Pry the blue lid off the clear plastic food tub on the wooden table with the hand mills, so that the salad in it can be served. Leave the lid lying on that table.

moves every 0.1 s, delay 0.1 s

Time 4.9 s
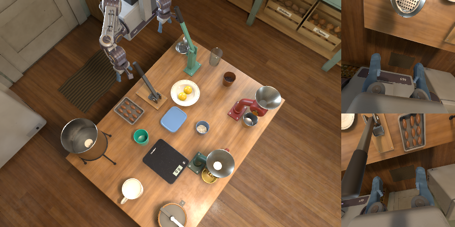C570 R436790412501600500437500422072e426735475 L488794491500600500438500422072e496737553

hold
R500498500 L500498500
R500493500e500493500 L500493500e500493500
R500486500e500486500 L500486500e500486500
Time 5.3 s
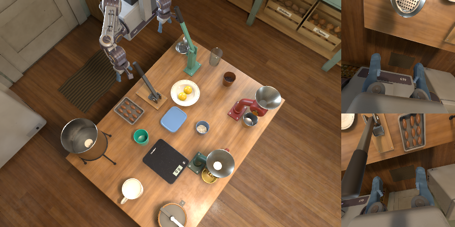C570 R436790412501600500437500422072e426735475 L488794491500600500438500422072e496737553

R500478500e500478500 L500478500e500478500
R500471500e498474500 L500471500e498474501
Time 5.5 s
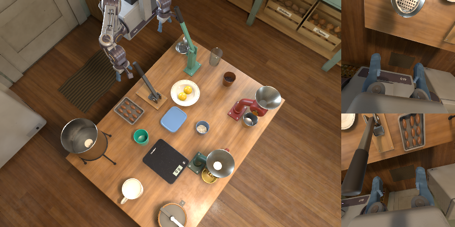C570 R436788412501600500437500422072e426733475 L488792491500600500438500422072e496735553

R500468500e496472500 L500468500e496472501
R500469500e497472500 L500469500e497472501
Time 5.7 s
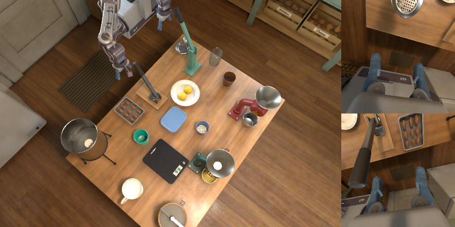C570 R436784412501600500437500422072e426729475 L488788492500600500438500422072e495731553

R500471500e499473500 L500471500e499473500
R500473500e500473500 L500473500e500473500
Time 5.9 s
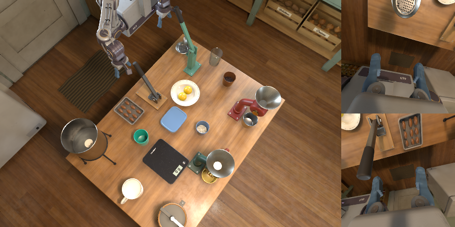C570 R436779412501600500438500422072e425724475 L488782491500600500438500422072e495726554

R500473500e500473500 L500473500e500473500
R500473500e500473500 L500473500e500473500
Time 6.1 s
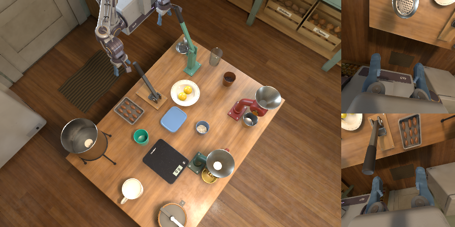C570 R436774412501600500437500422072e425720475 L488777491500600500438500422072e495722554

R500473500e500473500 L500473500e500473500
R500474500e501473500 L500474500e501473500
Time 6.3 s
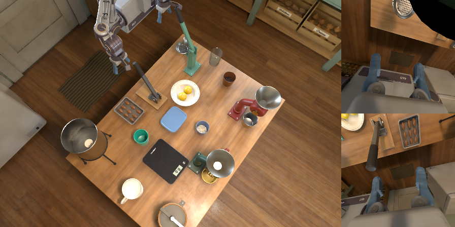C570 R436770412501600500437500422072e425715475 L488773491500600500438500422072e495717554

R500473500e500473500 L500473500e500473500
R500474500e501473500 L500474500e501473500
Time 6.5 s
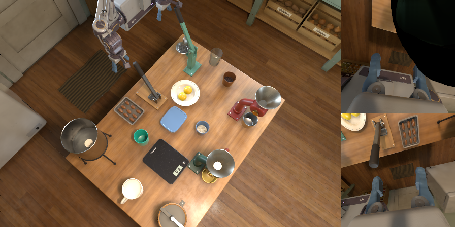C570 R436765412501600500437500422072e425711475 L488769491500600500438500422072e495713553

R500473500e500473500 L500473500e500473500
R500476500e502473500 L500476500e502473499
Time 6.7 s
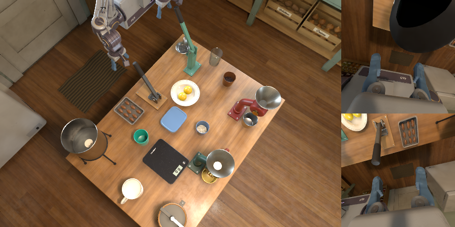C570 R436761412501600500437500422072e425707475 L488764491500600500438500422072e495708554

R500481500e505475500 L500481500e505475499
R500488500e504483500 L500488500e505483499
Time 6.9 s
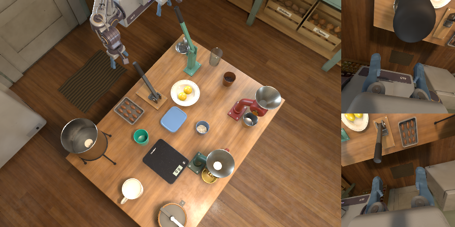C570 R436756412501600500437500422072e425702475 L488760491500600500438500422072e495704553

hold
L500498500
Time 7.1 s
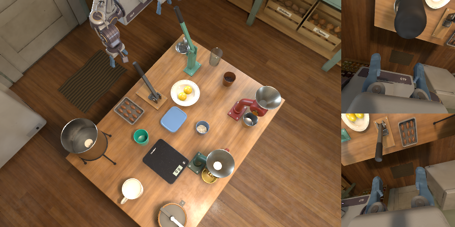C570 R436754412501600500437500422072e426698475 L488757491500600500438500422072e496700553

hold
hold
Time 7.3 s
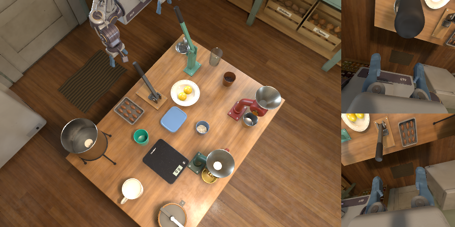C570 R436754412501600500437500422072e426698475 L488757491500600500438500422072e496700553

B500499501
B502493503
B505485507
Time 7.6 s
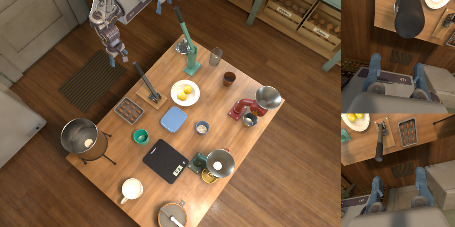C570 R436754412501600500438500422072e426698475 L488757491500600500438500422072e496700553

B507476511
B510467516
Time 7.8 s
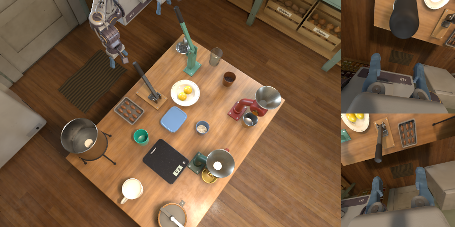C570 R436754409501600500438500421072e426698472 L487757489500600500439500421072e495700551

B512459519
B514452522
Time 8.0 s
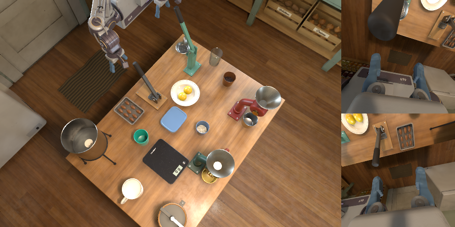C570 R436754403501600500440500420072e424698465 L485757484500600500440500420072e492700545

B516447525
B518442528
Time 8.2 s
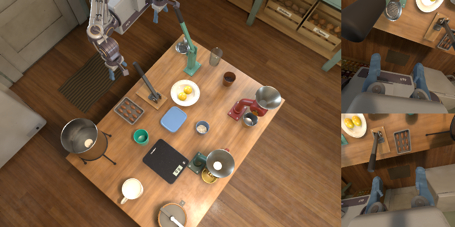C570 R437754392501600500443500418072e422698455 L483757475500600500443500418072e487700537

B520439529
B520436530
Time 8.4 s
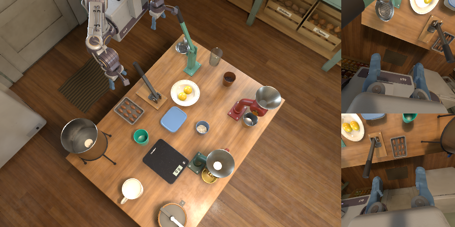C570 R438754380501600500446500416072e421698442 L480757465500600500447500415072e482700527

B521435531
B521435531
